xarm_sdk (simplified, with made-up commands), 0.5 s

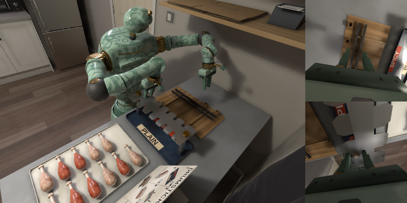R 373 -95 183, -18 -5 -98, -1 -100 5, 36. L 544 231 196, 26 -1 -97, -2 -100 0, 36. Base. Camera 865 -545 754, -52 52 -68, 66 75 6
right.set_servo_cartesian([373.1, -95.0, 182.7, 177.0, 10.1, -1.0])
right.set_gripper_position(274)
left.set_servo_cartesian([544.2, 231.0, 196.1, 179.9, -15.2, -1.1])
left.set_gripper_position(279)
base.move(0.0, 0.0, 0.0)

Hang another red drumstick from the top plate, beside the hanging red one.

right.set_servo_cartesian([371.2, -109.8, 209.1, 177.0, 10.0, -1.0])
base.move(-0.1, 0.1, 0.0)
